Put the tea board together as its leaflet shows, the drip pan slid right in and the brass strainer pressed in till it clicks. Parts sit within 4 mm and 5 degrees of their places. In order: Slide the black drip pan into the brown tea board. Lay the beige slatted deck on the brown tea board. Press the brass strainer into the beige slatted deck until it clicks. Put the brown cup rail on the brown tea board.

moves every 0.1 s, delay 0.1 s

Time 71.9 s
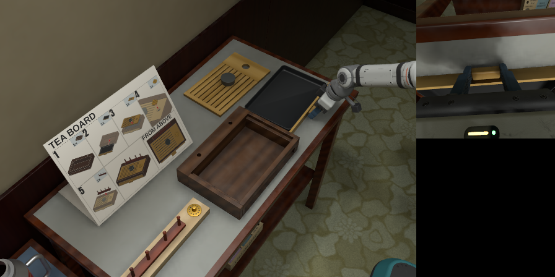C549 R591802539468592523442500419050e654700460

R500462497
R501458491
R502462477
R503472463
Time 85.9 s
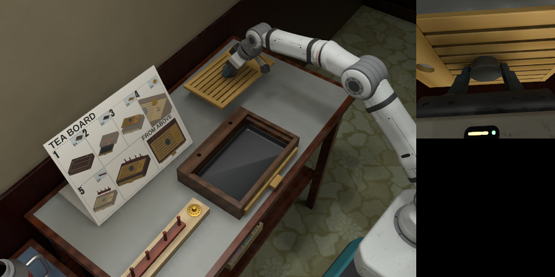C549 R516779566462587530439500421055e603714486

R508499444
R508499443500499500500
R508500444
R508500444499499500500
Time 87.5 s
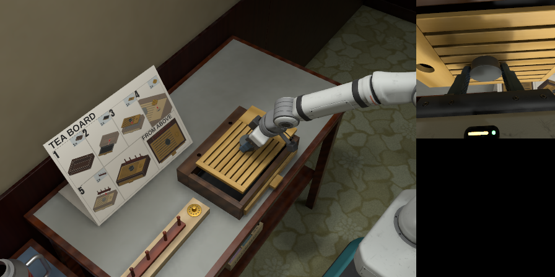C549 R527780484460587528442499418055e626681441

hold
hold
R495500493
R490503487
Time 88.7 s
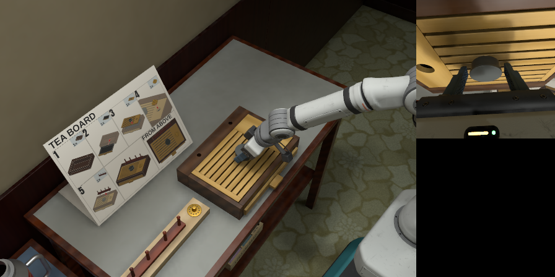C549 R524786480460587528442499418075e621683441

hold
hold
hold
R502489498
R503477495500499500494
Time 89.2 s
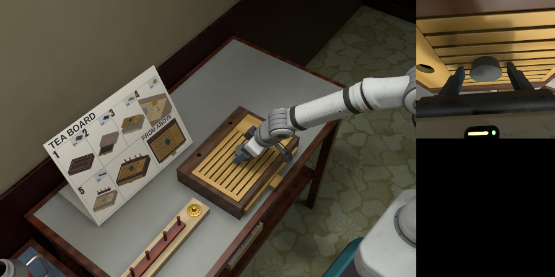C549 R524785480460588528442499418076e622683441

R497472484500495500500
R486476472500491499488
R474487462500487499500
R467498457500484499492
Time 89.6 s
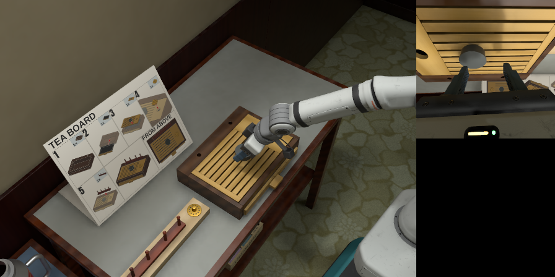C549 R519775469458588523452500412063e624681437

R464505456500483498500
R464506456499483499492
R464505456499482499500
R464505456499483499494
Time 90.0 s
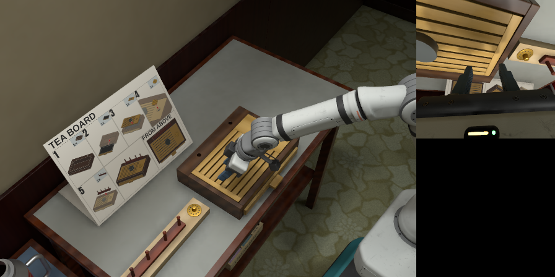C549 R506777453456589513472501404047e616685435

R467505459500484499500
R472504465500486500500
R480502475499490500500
R487501484499494500500
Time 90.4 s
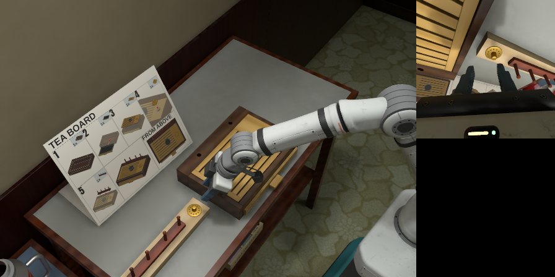C549 R492779436455589503495501400040e604691431

R494500492
R498500497500499500497
hold
hold
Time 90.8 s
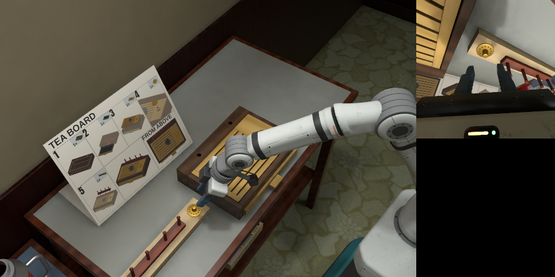C549 R491779434455589502497501400037e603692431

hold
hold
R497508500
R493517500
R491524500
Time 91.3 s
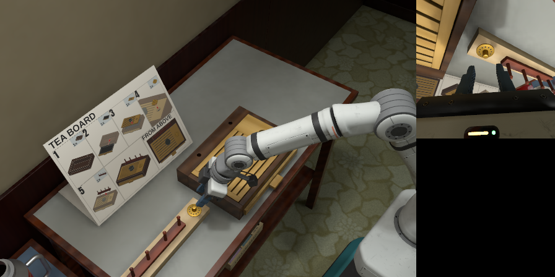C549 R489783434455589502497500400037e601694431

R491525500
R493522500
R495518500
R498513500
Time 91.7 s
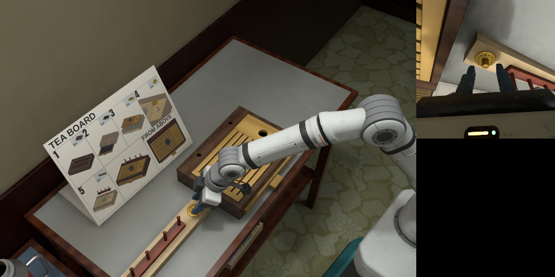C549 R486792434455590502497500400037e595698431

R499510500
R499506500
hold
hold
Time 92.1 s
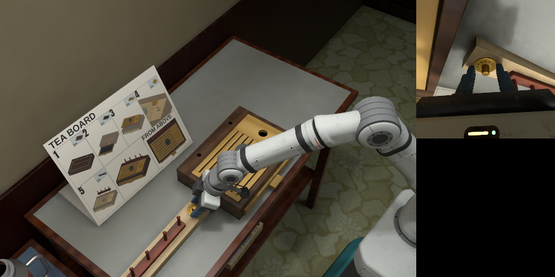C549 R486795434455589502497500400037e594699431

R501499500499499500463
hold
R500500500500500500500
hold
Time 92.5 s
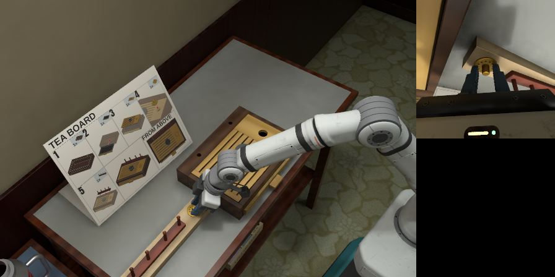C549 R486795434455589501498500400016e594699431

hold
hold
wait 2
R501491500
R503481500
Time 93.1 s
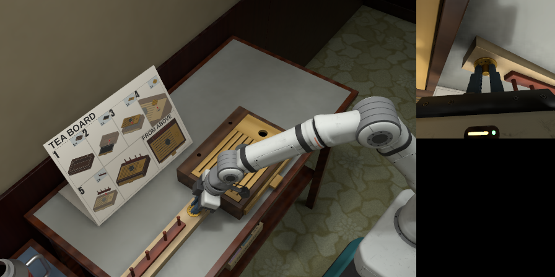C549 R486795434455590501498500400013e594699431

R509467504500501500500
R516461510500503500500
R525465523500506500500
R531474535500508500500
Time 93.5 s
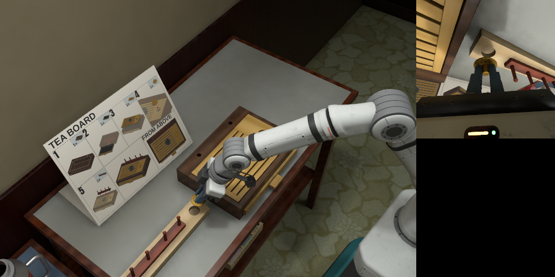C549 R492780438455589503494500400013e604691432

R534481543500510500500
R535485545500510500500
R535488545500510500500
R535491546500510500500
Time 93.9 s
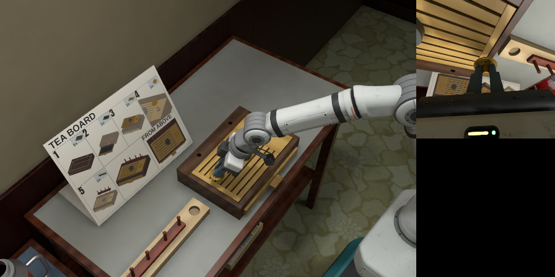C549 R505774454455589508482499402013e614686436

R535493546501511499500
R536496547501511499500
R536500547501510500500
R536504546500510500500
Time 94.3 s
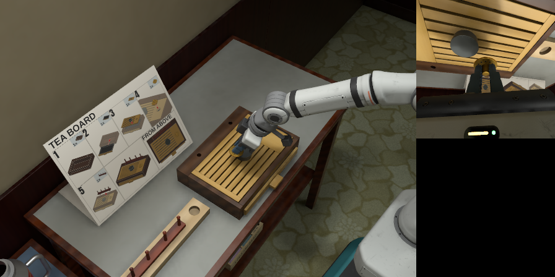C549 R520771474457589515467500406013e624682440

R535508545500510500500
R534510545500510499500
R532512542500510500500
R528513536501509500500
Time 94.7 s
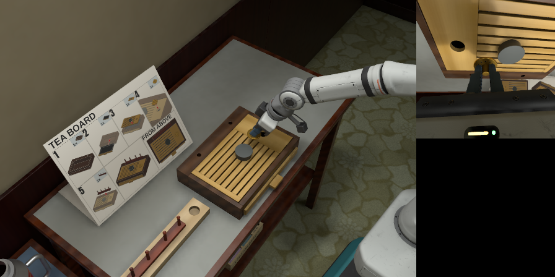C549 R536776495460589521452499412013e631680444

R519513524501506500500
R510512513
R503507505
hold
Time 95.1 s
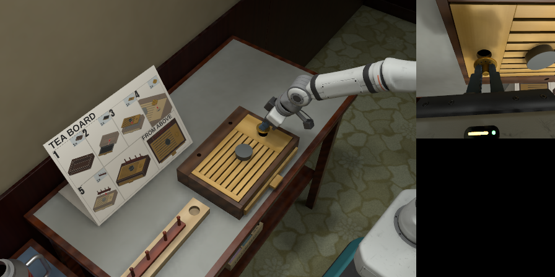C549 R541780502461589524448500415013e631680447

hold
hold
R500506500
R500512499501500500500
R500514499
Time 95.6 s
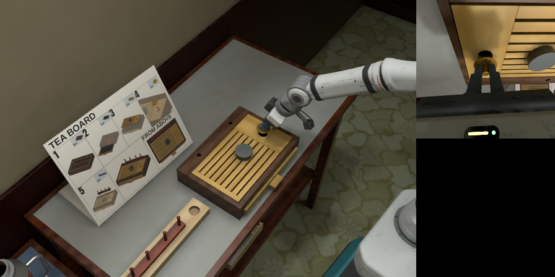C549 R541781502461589524448500415013e631680447

R500511499
R500509500
R500508500
R500510500500500500500
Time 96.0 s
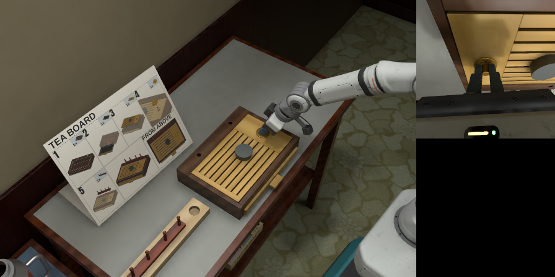C549 R541786502461589525448501415013e629681448

R500513500
R500513500
R500512500
R500508500
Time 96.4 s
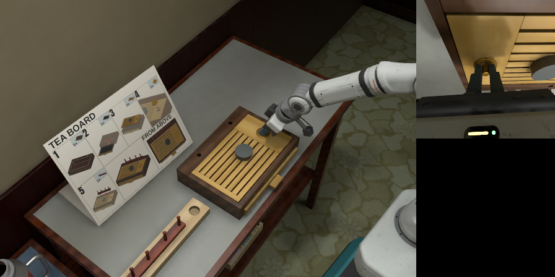C549 R541786502459588526448501415012e629681448

R500504500
R500500500
R500498500
R500497500
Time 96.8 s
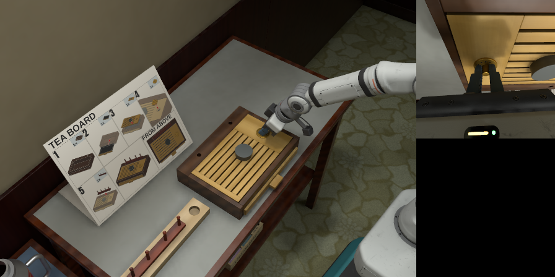C549 R541786502460588525448501415013e629681448

hold
hold
hold
R500500500
R501501500499500501520
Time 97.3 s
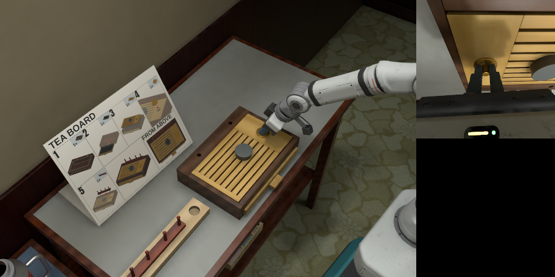C549 R541786502461589525448501415013e629681448

R501501500
hold
hold
hold
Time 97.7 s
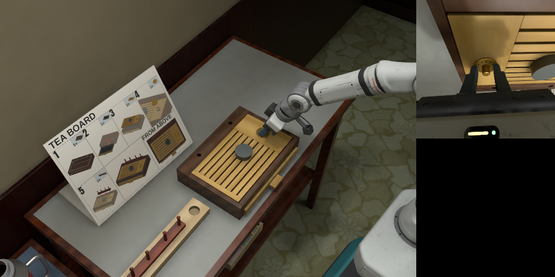C549 R541786502460589524448500415033e629681448

hold
R502488499
R502476495500500500504
R495470484
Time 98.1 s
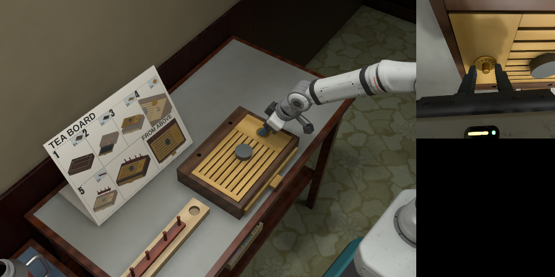C549 R542783502460589524448500415033e630681447

R484474472501501500508
R474485462501502501500
R469495457500501501506
R465501455500501501500
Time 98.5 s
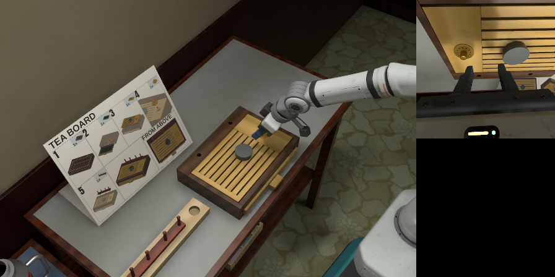C549 R534774489460588526446500416048e633679442

R464501455501501501507
R465501455501501501500
R466501455500501501506
R465501455500501501500
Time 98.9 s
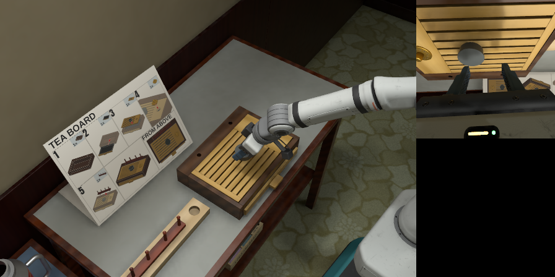C549 R518775468460587527445500417063e623682436

R466501455500501501507
R465501455500501501500
R465501455500501501507
R465501455501501502500
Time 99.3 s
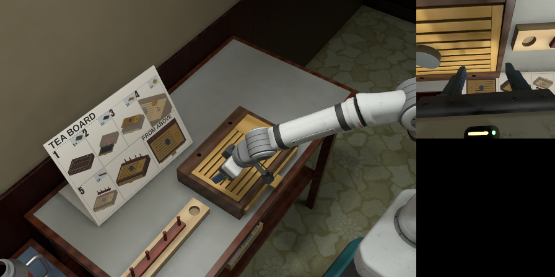C549 R503775449459587528443500418077e612687430

R466501455501501502506
R466501455
R465501456500501501507
R465501456
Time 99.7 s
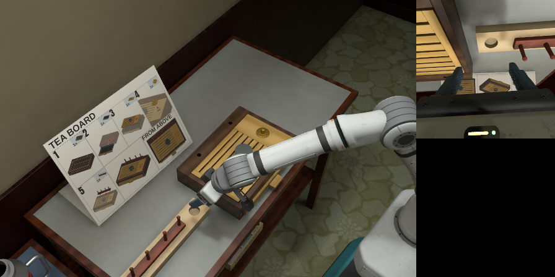C549 R491776432459586530442500419088e603692425

R466501455501501501506
R466501455
R466501456501501502506
R468501459
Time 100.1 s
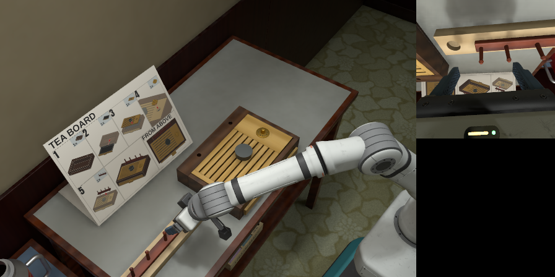C549 R476776413458585531440500420101e590703415

R472501463
R479501473500500501500
R487501483
R494500493
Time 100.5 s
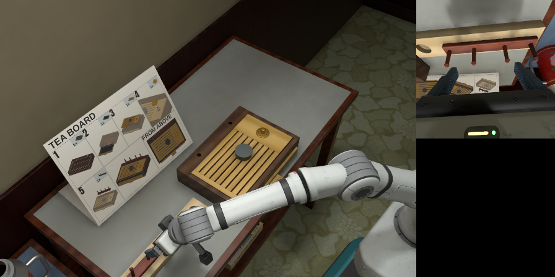C549 R466776400458585532440500420103e580717407

hold
R500499500
hold
R499501500
R497508502
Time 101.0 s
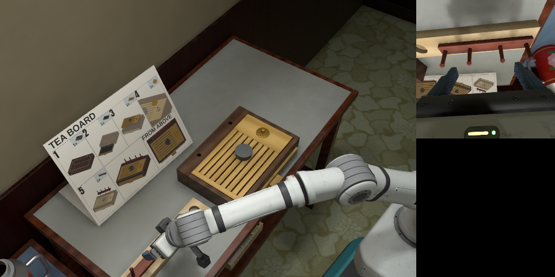C549 R465776398457585532440500420103e579720406

R494515505
R491522506
R491524507500500501500
R494522505
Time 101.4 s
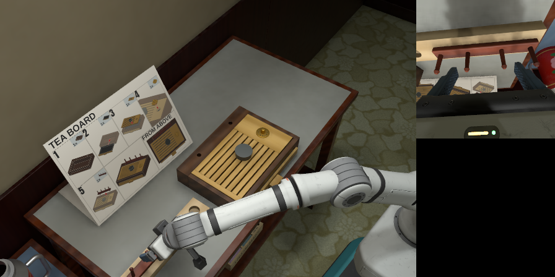C549 R461785401457584532440500420103e575724406

R496517504
R497513502
R498511502
hold
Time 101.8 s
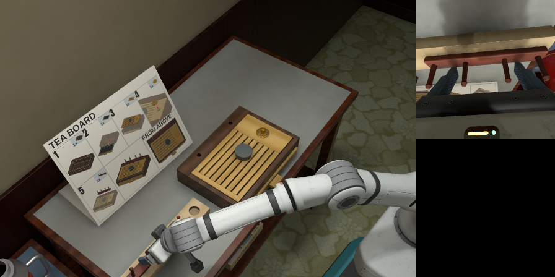C549 R460791402457584532440499420103e574726407

R500501500
hold
R500500499500500500460
R501499500500500500460
R501499500500500500460
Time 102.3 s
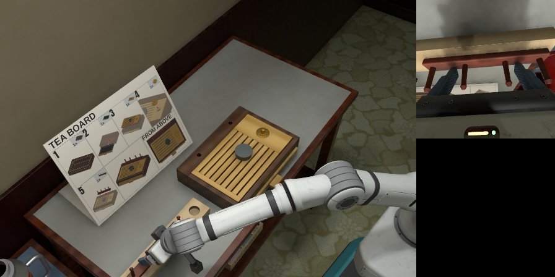C549 R460791402457584532440499420102e574727407

R500499500500500500460
R500500500500500500460
R500500500500500500490
R500500500500500500490
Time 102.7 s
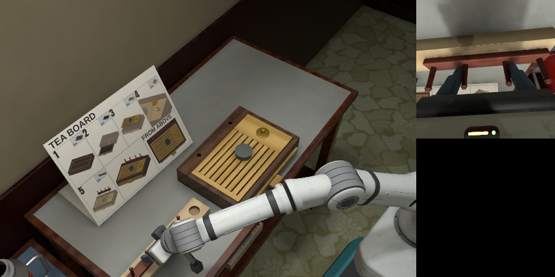C549 R460791402457584532440499420081e574727407

R500500500500500500490
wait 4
R500492500
R500484500
R500474501
R501470503
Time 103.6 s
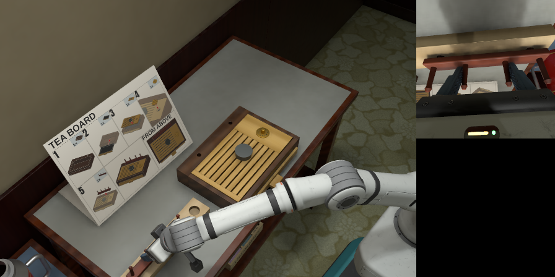C549 R460788402457584532440500420081e574726407

R506466515
R513467529
R519477542
R522491549
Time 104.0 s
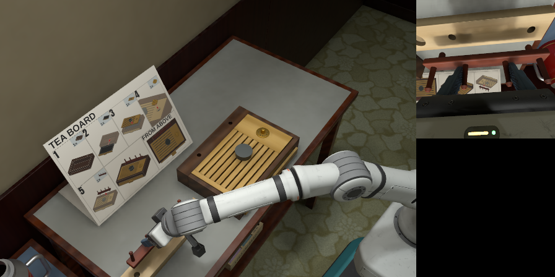C549 R463775408456584532440499420081e578719410

R523499552
R523499552
R523498551500501499500
R523498551
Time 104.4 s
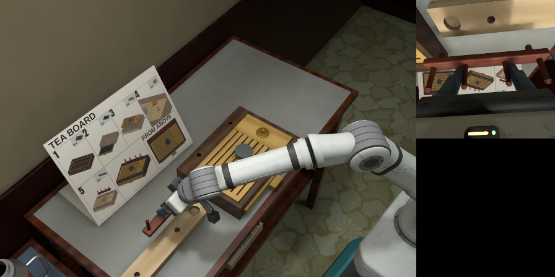C549 R472773429456584532440499420081e588705421

R523498552
R524499552
R523499552
R523499552
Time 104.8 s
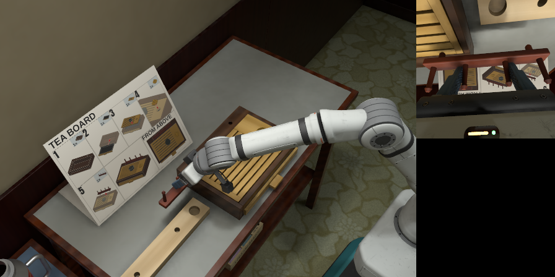C549 R481773451457584532439500420081e595697430

R523498552
R523498552
R523498552
R523499551
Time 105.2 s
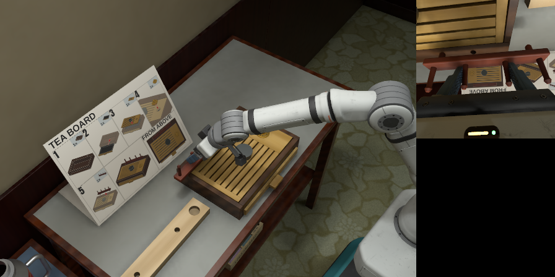C549 R492772476457584532439500420081e604692441

R521500547
R519502541
R513506528
R507508516
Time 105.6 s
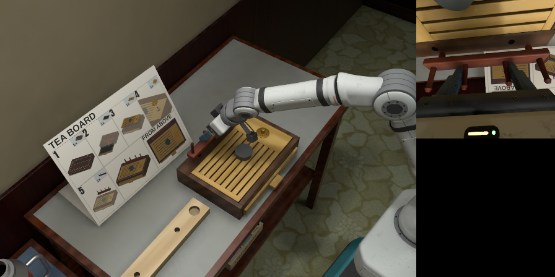C549 R500773495457584532439500420081e608691448

R502506506
hold
hold
hold
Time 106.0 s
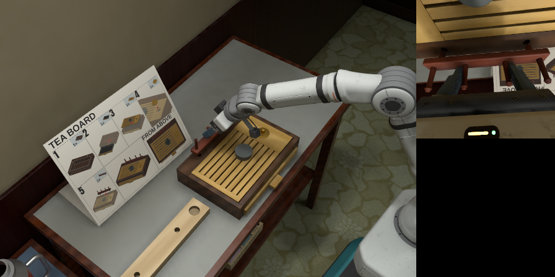C549 R501775497457584533439500421081e607691448

R500504500500500501500
R500508499501500502500
R501510499
R500508499
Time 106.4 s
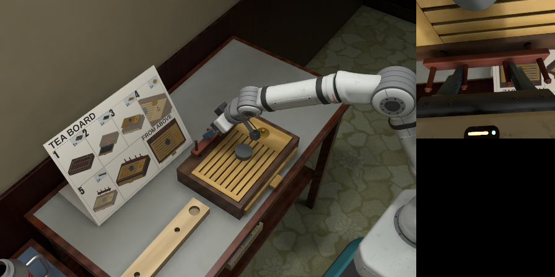C549 R501777497456583533439500421081e607691448

R500508500
R500509500
R501508500
R501507500500500500521
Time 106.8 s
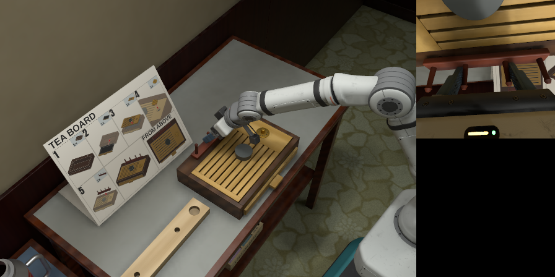C549 R501781497456583533439500421081e606692449

R500504500
hold
hold
hold
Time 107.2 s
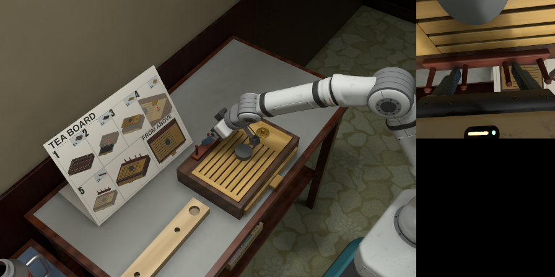C549 R501783497456583533439500421101e605693449

hold
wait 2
R502489498
R505476496
R509461493
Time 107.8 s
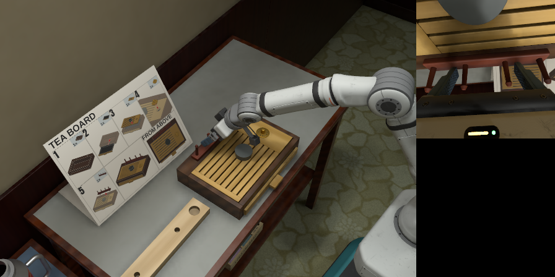C549 R501781497456583533439500421102e606692449

R512453491500500500505
R515449488
R518450486500500500507
R518456487
